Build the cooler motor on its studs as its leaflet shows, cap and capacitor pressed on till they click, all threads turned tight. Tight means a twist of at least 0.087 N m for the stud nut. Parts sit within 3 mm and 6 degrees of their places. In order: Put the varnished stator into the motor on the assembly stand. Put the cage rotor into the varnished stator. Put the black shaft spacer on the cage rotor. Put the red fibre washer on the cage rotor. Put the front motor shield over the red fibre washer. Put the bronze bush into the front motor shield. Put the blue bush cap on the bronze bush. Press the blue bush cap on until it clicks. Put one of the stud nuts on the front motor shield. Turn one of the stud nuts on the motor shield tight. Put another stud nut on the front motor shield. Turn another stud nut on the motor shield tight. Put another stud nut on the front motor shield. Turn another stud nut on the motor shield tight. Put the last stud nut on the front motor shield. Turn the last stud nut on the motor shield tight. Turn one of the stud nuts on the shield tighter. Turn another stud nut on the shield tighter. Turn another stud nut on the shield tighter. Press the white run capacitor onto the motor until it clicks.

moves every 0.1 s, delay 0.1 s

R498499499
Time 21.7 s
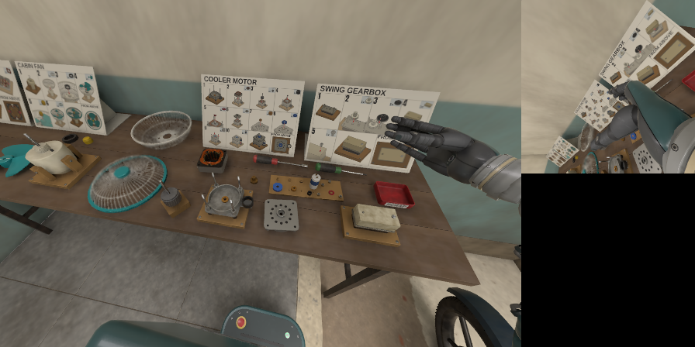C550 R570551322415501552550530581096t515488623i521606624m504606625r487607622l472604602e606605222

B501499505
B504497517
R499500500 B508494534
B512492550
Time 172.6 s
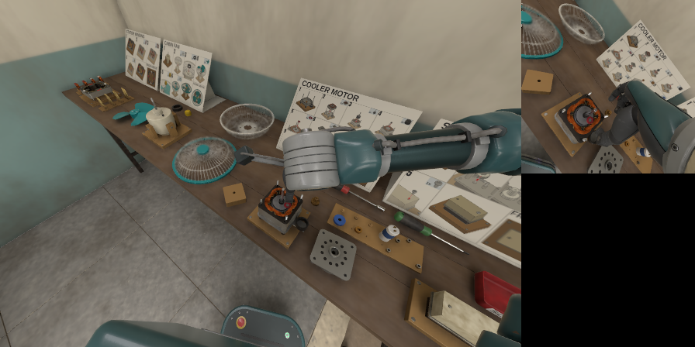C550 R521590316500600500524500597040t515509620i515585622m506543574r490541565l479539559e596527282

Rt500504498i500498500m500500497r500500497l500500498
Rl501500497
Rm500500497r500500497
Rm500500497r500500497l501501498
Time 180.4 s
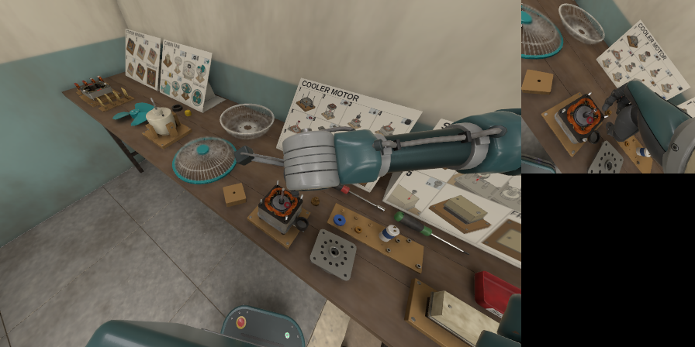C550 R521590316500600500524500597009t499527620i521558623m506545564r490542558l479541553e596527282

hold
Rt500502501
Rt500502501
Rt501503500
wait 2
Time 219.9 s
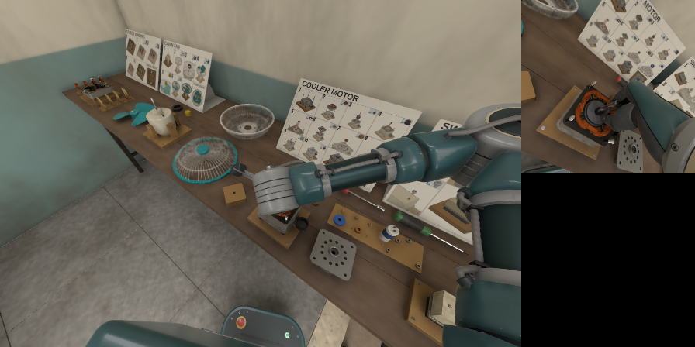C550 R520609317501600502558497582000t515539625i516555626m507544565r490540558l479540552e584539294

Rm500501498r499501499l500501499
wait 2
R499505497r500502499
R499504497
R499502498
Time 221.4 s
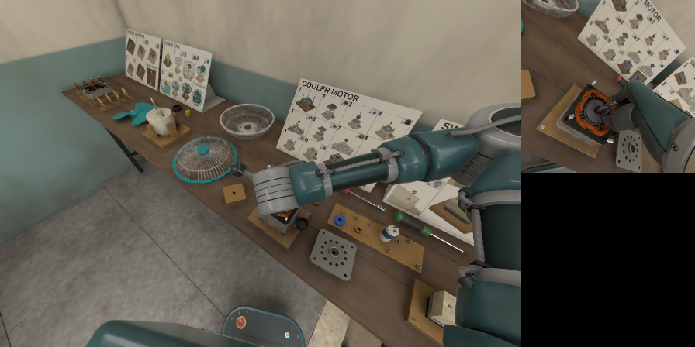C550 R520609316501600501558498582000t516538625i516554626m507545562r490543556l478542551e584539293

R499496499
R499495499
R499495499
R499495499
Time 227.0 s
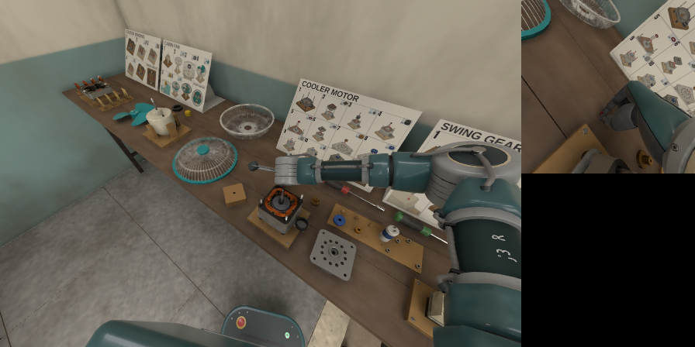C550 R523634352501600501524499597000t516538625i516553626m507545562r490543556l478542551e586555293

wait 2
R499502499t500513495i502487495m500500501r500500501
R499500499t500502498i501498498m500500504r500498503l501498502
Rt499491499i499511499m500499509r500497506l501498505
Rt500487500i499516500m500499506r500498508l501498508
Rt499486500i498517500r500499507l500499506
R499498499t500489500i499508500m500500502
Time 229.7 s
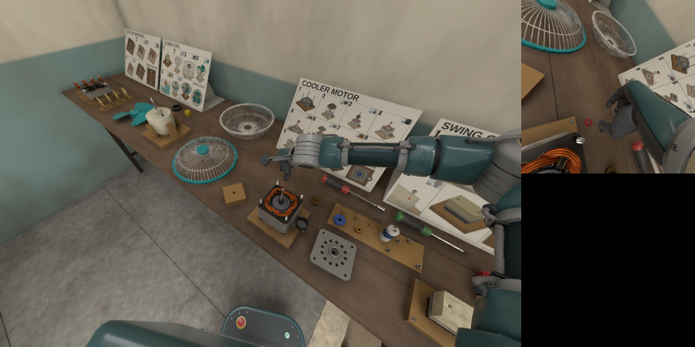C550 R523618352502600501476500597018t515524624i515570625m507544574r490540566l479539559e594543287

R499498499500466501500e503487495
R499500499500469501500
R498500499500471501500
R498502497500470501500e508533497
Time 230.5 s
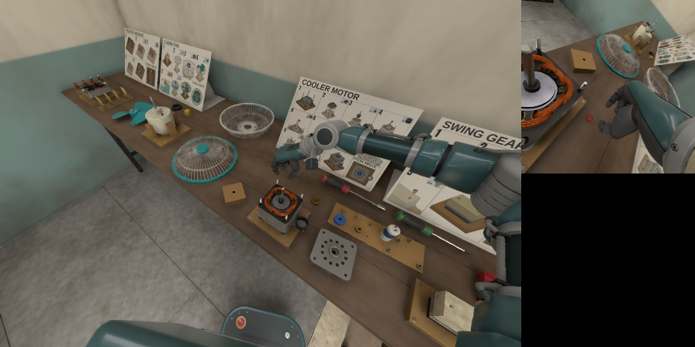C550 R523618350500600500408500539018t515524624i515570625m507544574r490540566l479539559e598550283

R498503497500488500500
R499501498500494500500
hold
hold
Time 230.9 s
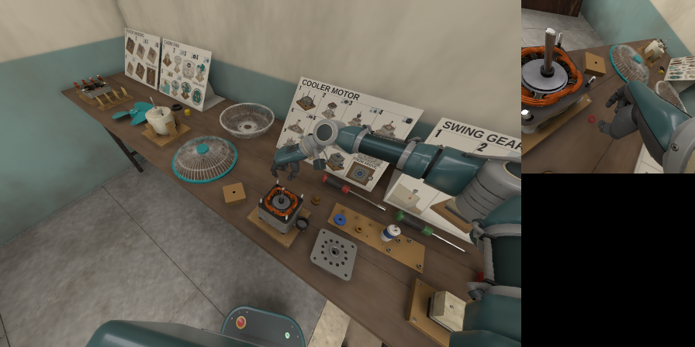C550 R522620349499600500403499524018t515524624i515570625m507544574r490540566l479539559e597555284

hold
Rt500499501i500502501
Rt500491502i500511502
Rt500478502i500524501
Rt500470499i500530498
Rt500473497i500523497
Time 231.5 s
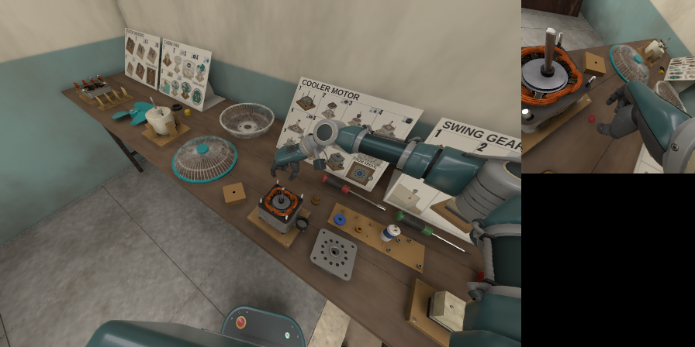C550 R522620349499600500403499525027t515519625i515577627m507544574r490540566l479539559e597555284

Ri500512497
hold
hold
Rt501500500i500499500
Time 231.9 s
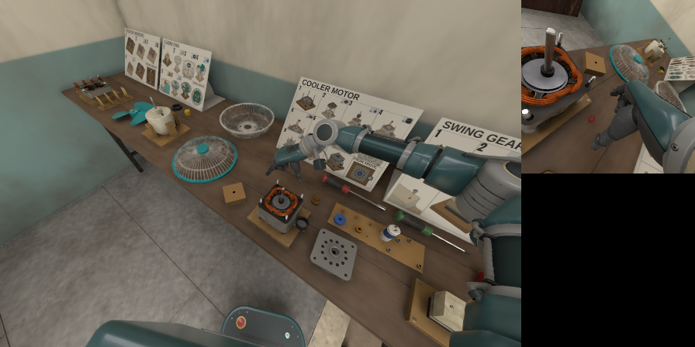C550 R522620349499600500403499525071t515488623i515605624m507544574r490540566l479539559e597555284

Rt500506501i500494501
Rt500511501i500489501
Rt500514501i500490500
Rt500512496
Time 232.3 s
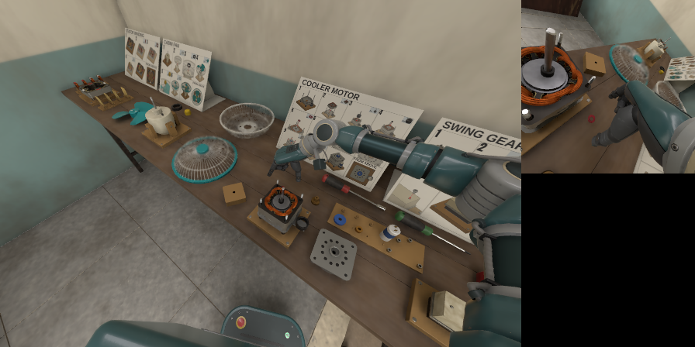C550 R522620349499600500403499525058t515496624i515594627m507544574r490540566l479539559e597555284

Rt500512490i500492490
Rt500513483i500489484
Rt500510486i501490483
Rt501511492i502491491
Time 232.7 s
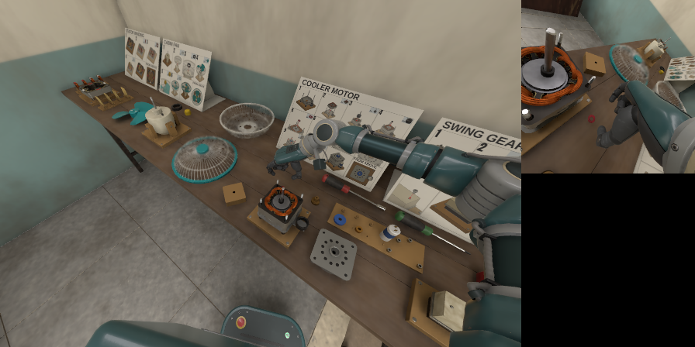C550 R522620349499600500403499525033t516513612i515580613m507544574r490540566l479539559e597555284

Rt500505499i500501501
Rt500504499i500497499m500500499r500500499
Rt500500499i500496499m500500501r500501500
Rt501502499i501494498
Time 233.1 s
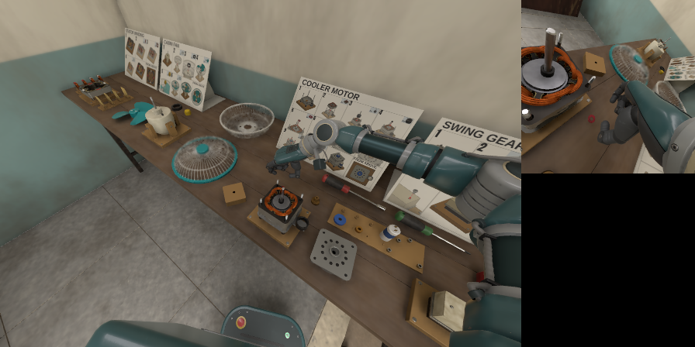C550 R522620349499600500403499525024t516521607i516575609m507544573r490540565l479539559e597555284

Rt501502500r500500501
Ri500498500
Rt500502500
Rt500500499i501497499m500500499
Rt500503499i501494498m500500497r500500497l500501498
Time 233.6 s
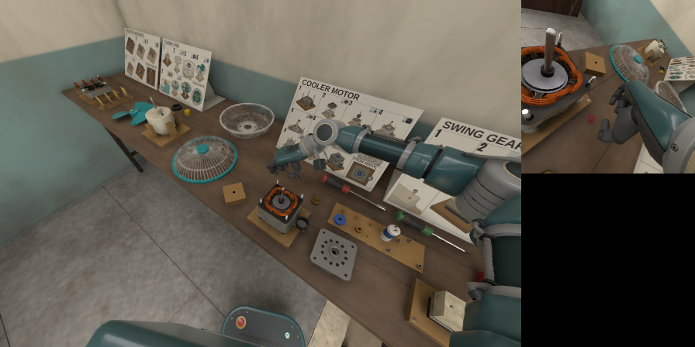C550 R522620349499600500403499525018t517523607i517570608m507544575r490540566l479539559e597555284

Rt500501500i500500499m499500500r499500500l500500501
Ri499502500m500500501r500500501l500500501
Rt500499500i499503501
Rt500499500
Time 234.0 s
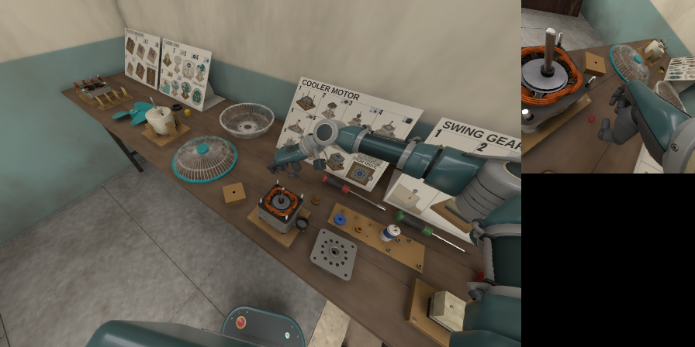C550 R522620349499600500403499525016t517525606i517569607m506544574r490540566l478539559e597555284

R499504499
R499511499
R498515499
R498516499
R499516499
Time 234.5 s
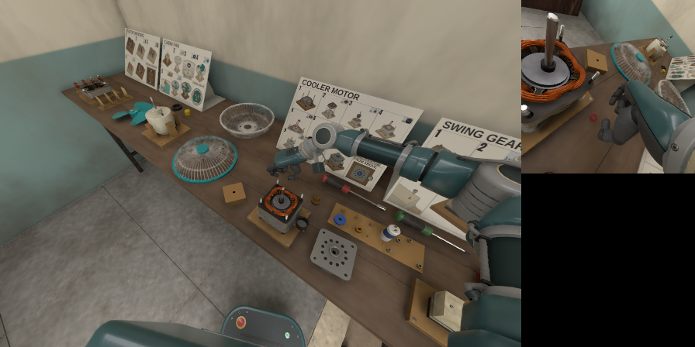C550 R522624349499600500403499525018t517524606i517570608m507544574r490540566l478539560e597558285

R499516499
R499516499
R499516500
R499513499
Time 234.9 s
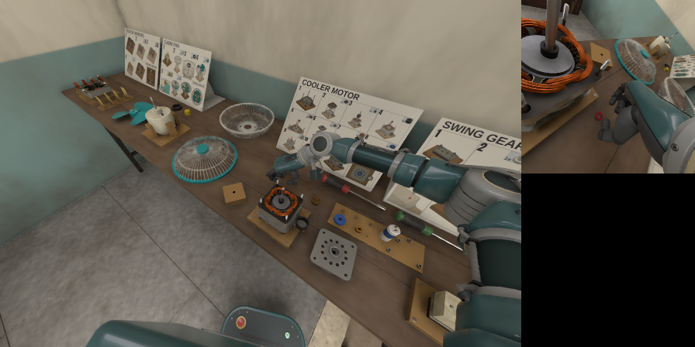C550 R522631349499600500403499524018t517524606i517570608m507544574r490540566l478539560e596562285

R499508499e497501503
R499504499e498500502
R499501500
hold
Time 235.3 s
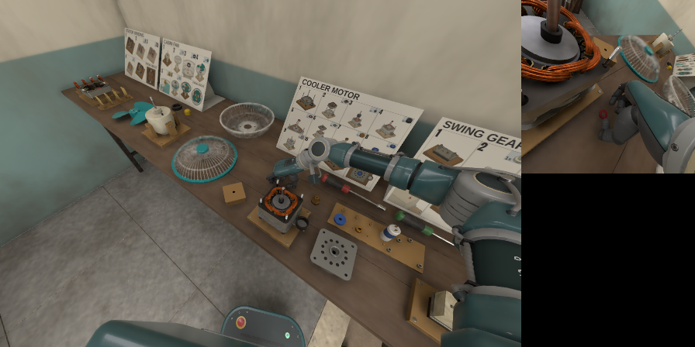C550 R522634349500600500403500524018t517524606i517570608m507544574r490540566l478539560e595563285

hold
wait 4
R500502498t500501500i500499500r500500499
R501505497t500504499i500497499m500500498r500500498l501500498
R501506497t500501500i500499500m499500500r500500499l501500500
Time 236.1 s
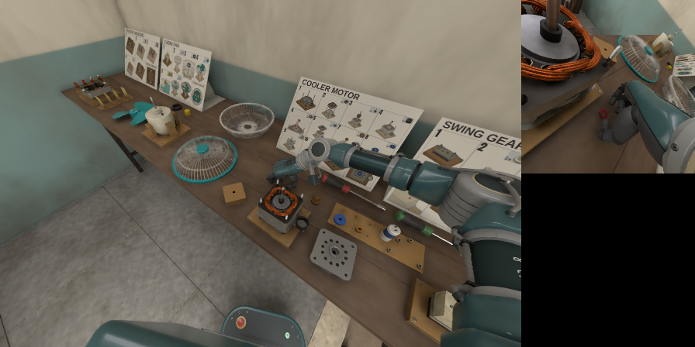C550 R523635349500600500403500524017t517524606i517570608m507544574r490540566l478539560e595564285

R500504498t500503499i500497499m500500498r500500499l500500499
R500503499t500499500i500499500m500500501r500500501l500500501
R499502500i500500501
Ri500501501
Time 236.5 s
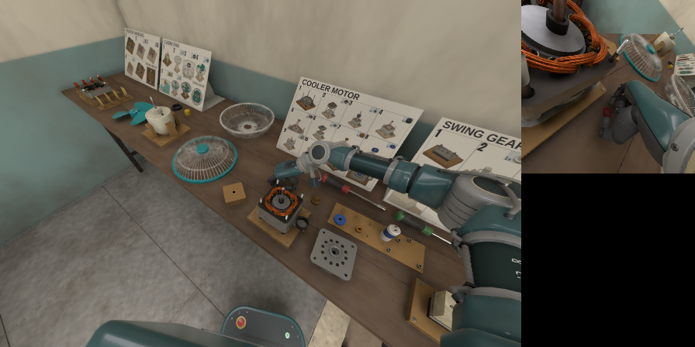C550 R523637348500600500403499524013t517527606i517567607m506544573r490540565l479539559e595565285

Rt500500501
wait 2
R499500499
R499501499
hold
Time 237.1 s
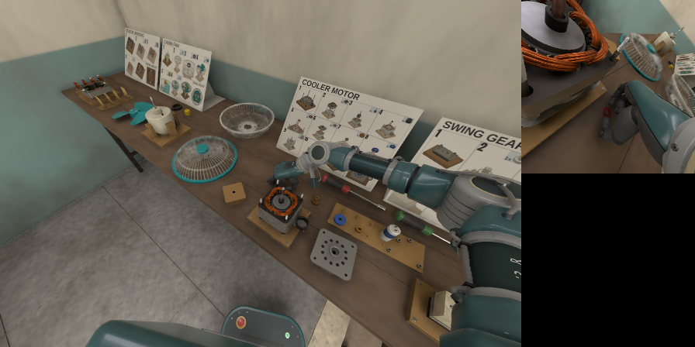C550 R523638348500600500403500524014t517526607i517568608m506544574r490540566l479539560e595565285

hold
R499501499
R499502499
Rt501499500
hold
hold
Ri499501500
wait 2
Rt500505501i500496501
hold
Rt500504500i500495500
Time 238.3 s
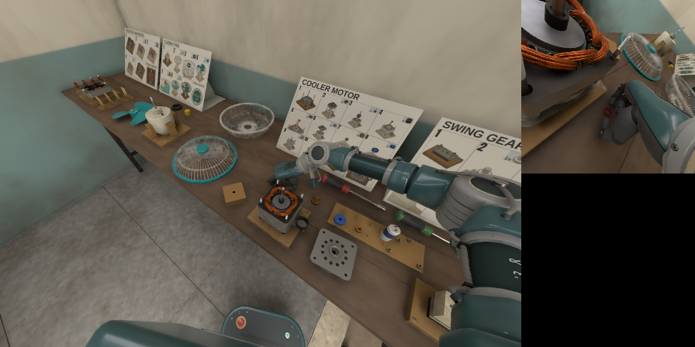C550 R523638349500600500403500524014t517526606i517567607m506544574r490540566l479539560e595565285

Rt501502500i501495500
Ri501495500
Rt500502500i500495500
Ri500498500
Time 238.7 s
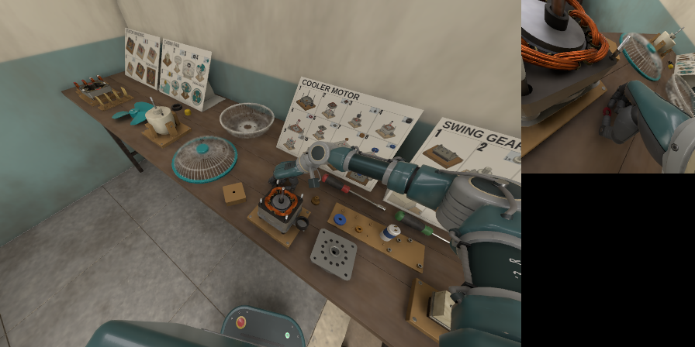C550 R523638349500600500403499524007t517530606i518561608m506544574r490540566l479539560e595565285

Rt500501499i500498499m500500499r500500499
Rt501503498i501497498m500500497r500500497l500500497
Rl501500497
Rt501504499i501495499m500500497r500500497
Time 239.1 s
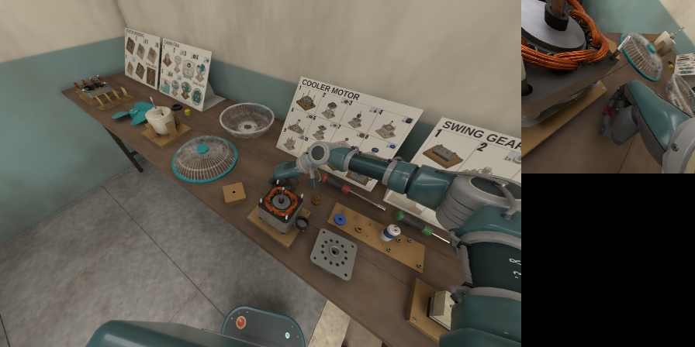C550 R523638349500600500403499524006t518531606i518561607m506544572r490540564l479539558e595565285

Rt500503499m500500497r500500497l501501497
hold
Rm500500497r500500497l500500498
Rm500500497l500500498
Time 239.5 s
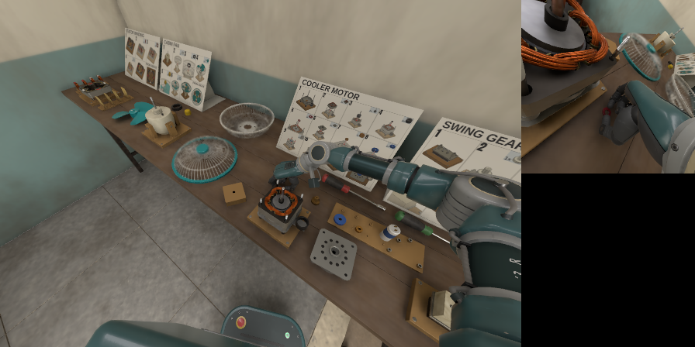C550 R523638349499600500403499525006t518531607i518561608m506544569r490540561l479540555e595565285

R499501498
R499499498m500500497r499501498l500501499
R499497499
R499493499
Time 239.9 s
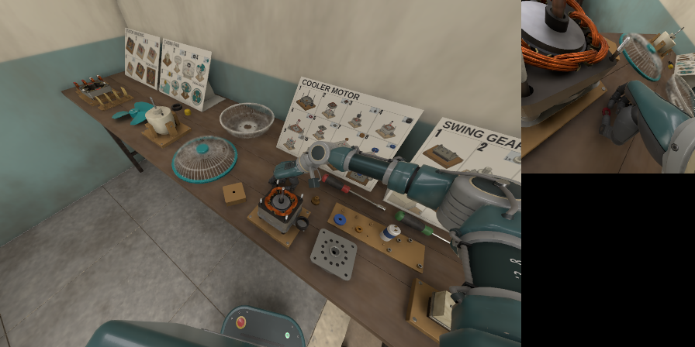C550 R523638348500600500403500524006t518531607i518561609m506544565r490540559l479540553e595565285

R499485499
R500475499i501495497m500501500r500502499l500501499
R499468500e504482499
R499464499e504479499
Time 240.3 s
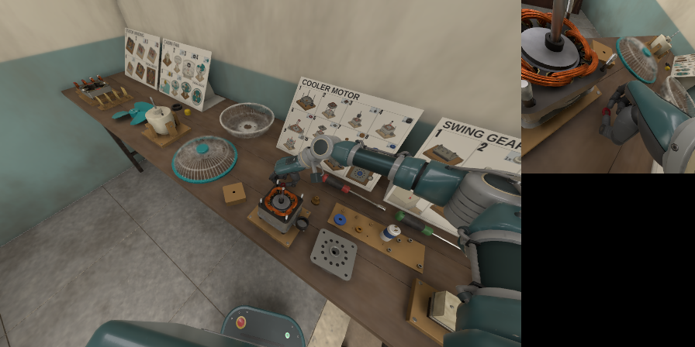C550 R523630348499600500403499525006t518531607i519561608m506544564r490542558l478541552e597562284

R499462499
R499462499
R499462499
R499462499
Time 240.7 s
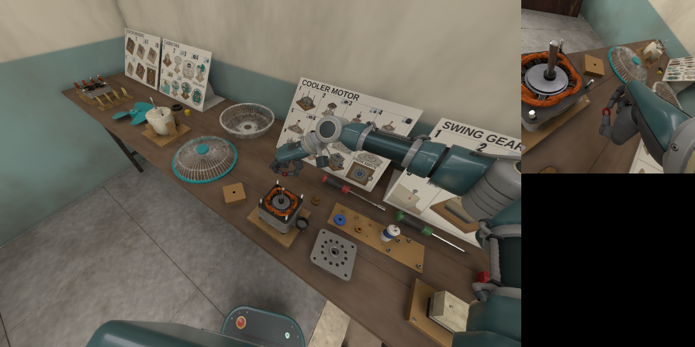C550 R523615348499600500403499525007t518531607i519561608m506545565r490542557l478542552e598554284

R498463496500502499500e501479499
R497465491500506499500e505476494
R495469482499513499500e510476488
R495478473499520500500e514474481
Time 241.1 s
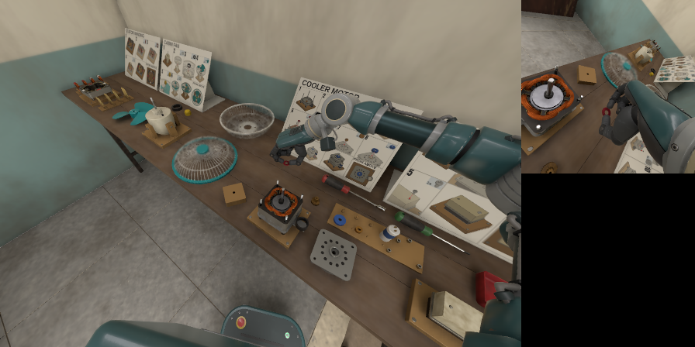C550 R523599346500600501405500531007t518531607i519561608m506545565r490542557l478542552e600545282

R493484467500524500500
R492490463500526499500
R491492462499528500500
R492493463499528500500
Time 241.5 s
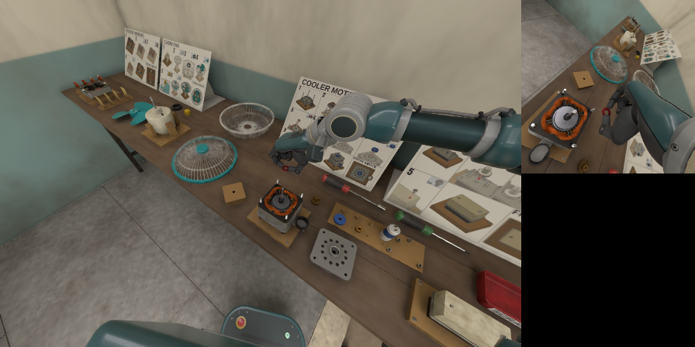C550 R520592332501600501422500562007t518531607i519561608m506545565r490542557l478542552e605532273

R493496467499525500500
R494502475500520500500
R496506485500513500500
R497506493
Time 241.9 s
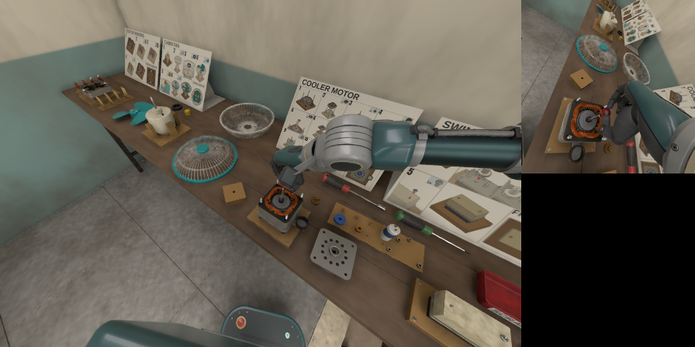C550 R517592320500600501446499584007t518531607i519561608m506545565r490542557l478542552e606525270

R498504497
hold
hold
hold
hold
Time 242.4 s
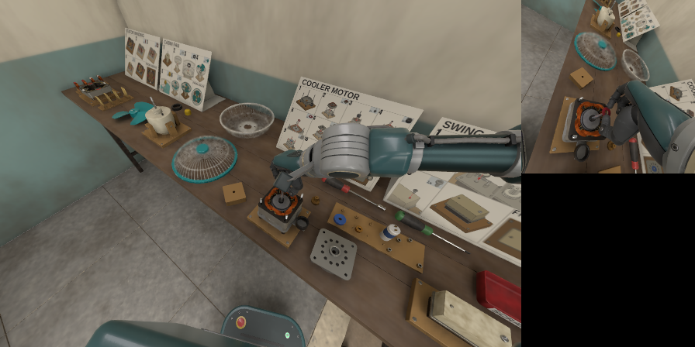C550 R517593319500600500448500585007t518531607i519561608m506545565r490542557l478542552e606526270

R499500500
hold
hold
R499500499500501500500
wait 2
R500501499
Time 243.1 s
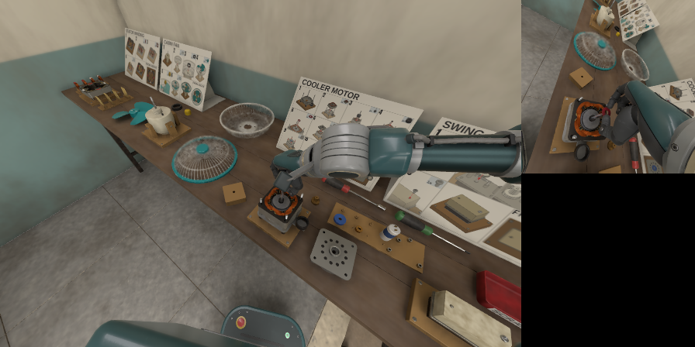C550 R517593319500600500449500586007t518531607i519561608m506545565r490542557l478542552e605526270

R501502500
R500503500
R499503500
R499502499
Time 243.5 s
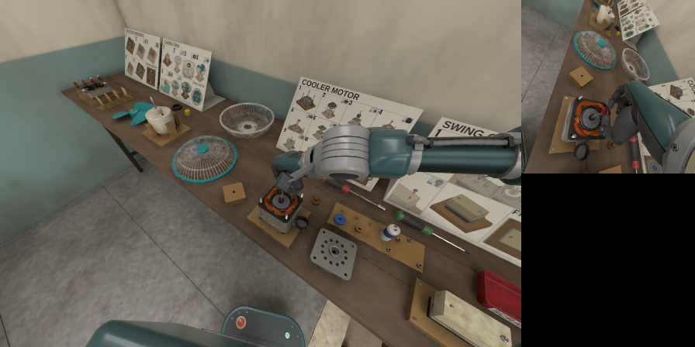C550 R518594319500600500449500586007t518531607i519561608m506545565r490542557l478542552e606526270

hold
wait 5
R498500499
hold
R498501500
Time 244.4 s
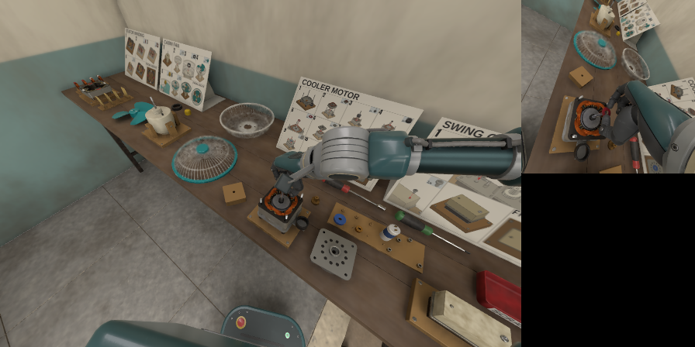C550 R518595319500600500449500586007t518531607i519561608m506545565r490542557l478542552e606527270

R498502500
R498503499
R499502499
R499501499
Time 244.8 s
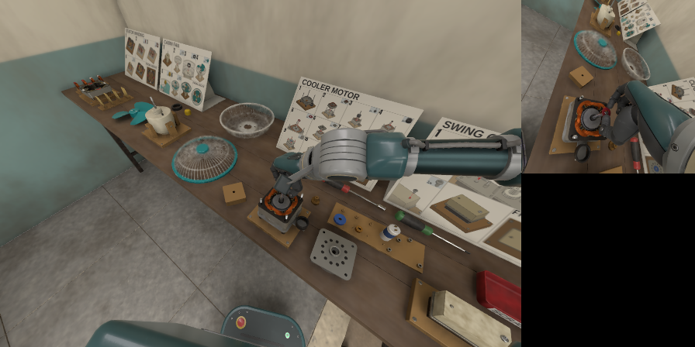C550 R517596319500600500449500586007t518531607i519561608m506545565r490542557l478542552e606527271

hold
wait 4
R499502499e499498500
R499506499
R499513499
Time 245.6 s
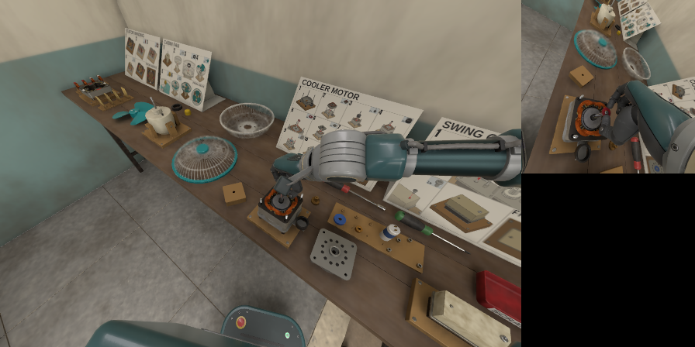C550 R518597319500600500449500586007t518531607i519561608m506545565r490542557l478542552e605527271

R499520499
R499523499
R499523499
R499518499
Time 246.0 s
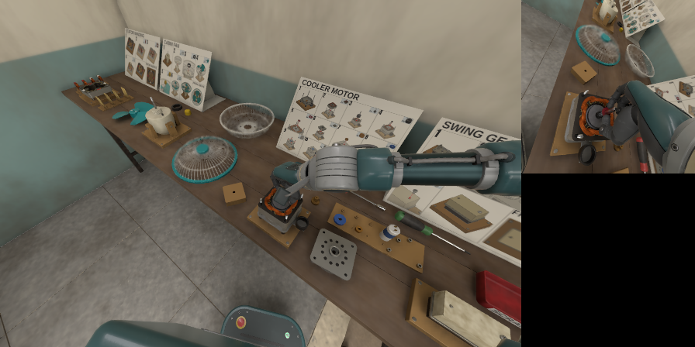C550 R518604319500600500449500586007t518531607i519561608m506545565r490542557l478542552e605532273

R499513499t499503498
hold
R498502499
hold
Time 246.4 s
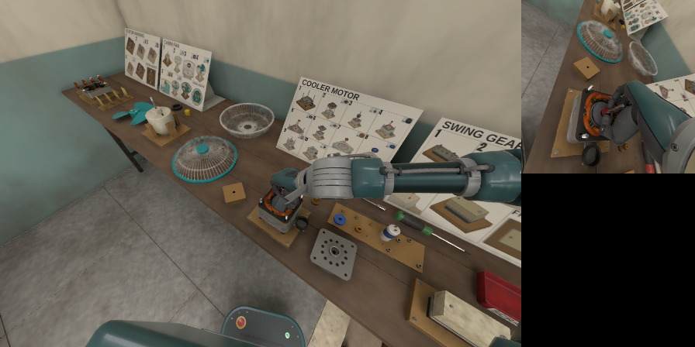C550 R518610319500600500449500586007t518531607i519561608m506545565r490542557l478542552e605536274

hold
Ri500496498
Rt500501499i500499499
R499499500t500499500i500501500
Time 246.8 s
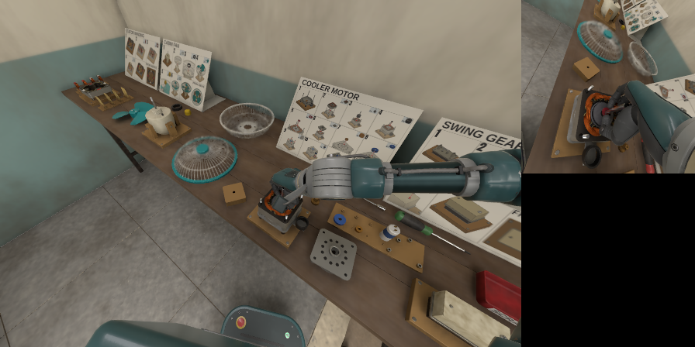C550 R518610319500600500448500586007t518531607i518561608m506545565r490542557l478542552e605536274

Rt500498500
Rt500497500i500502500
R499500499t500494501i499507500m500499504r500498502l500499502
Rt500496500m500500506r500499504l501498505
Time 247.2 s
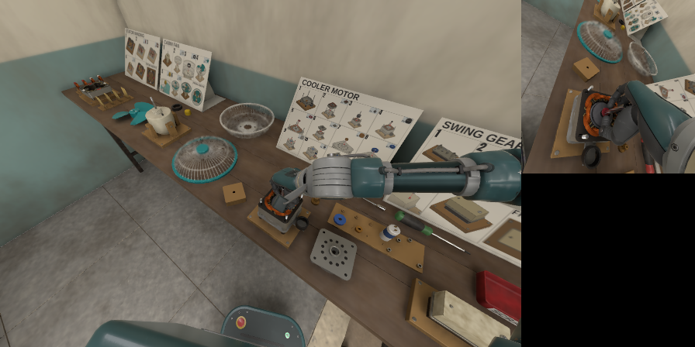C550 R518610319500600500449500586010t517529607i518562608m506545565r490542557l478541552e605536274

Rm500499507
Rm500500505r500500502l500500503
Rm500499503r500500502l500500502
Rm500500502r500500502l500499502
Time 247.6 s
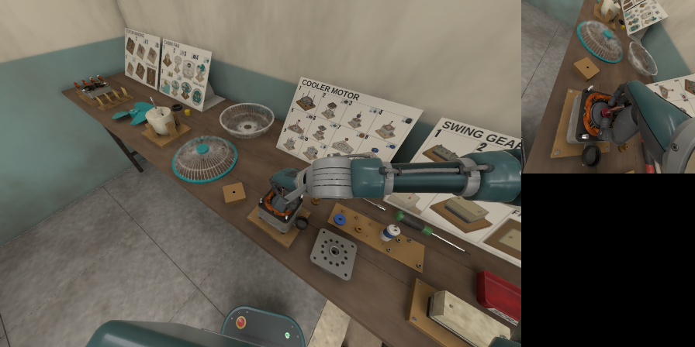C550 R518610319500600500449500586016t518525607i517568608m506544573r490541562l478540557e605536274

Rr500500502l501499503
Rr500500502l500500502
Rt500500499r500500502l500500501
R499499499
R499497499r500499501
R499493499r500499501
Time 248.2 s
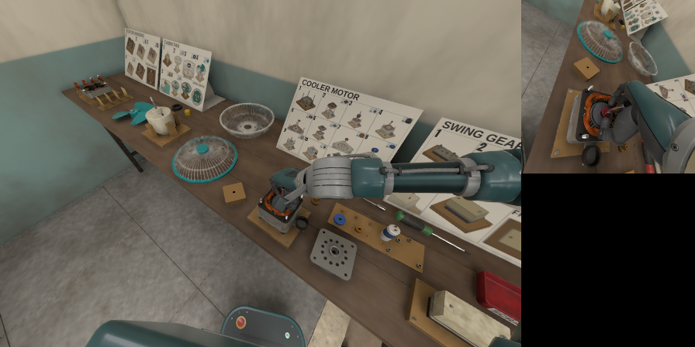C550 R518610319500600500449500586016t518525606i517568608m506544574r490541565l478539560e605536274

R499486499e500488496
R499478500
R498469499
R499463499
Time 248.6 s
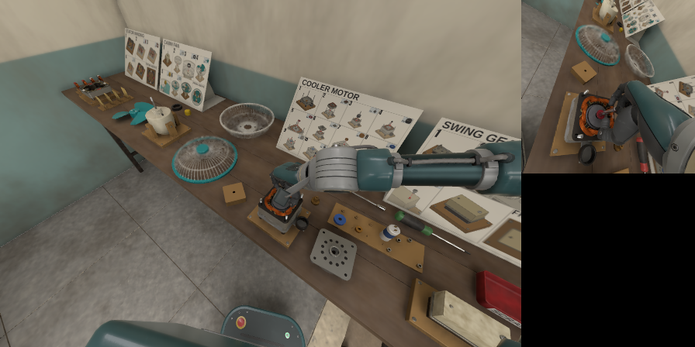C550 R518603319500600500449500586016t518525606i517568608m506544574r490540566l478539560e605532273

R499466499
R499474499e499484492
R499483500
R498490500
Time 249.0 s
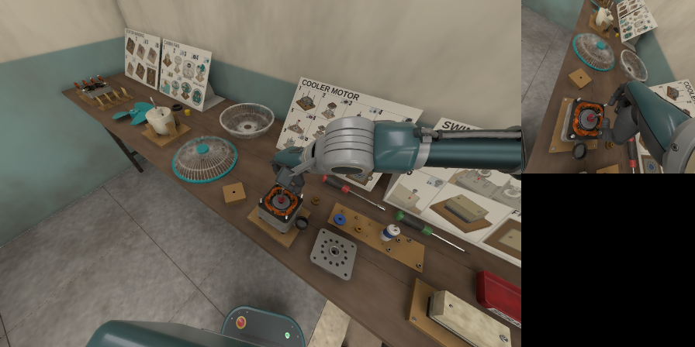C550 R518590319500600500449500586016t518525606i517568608m506544574r490540566l478539560e606524269

R499495500
hold
R499500499
hold
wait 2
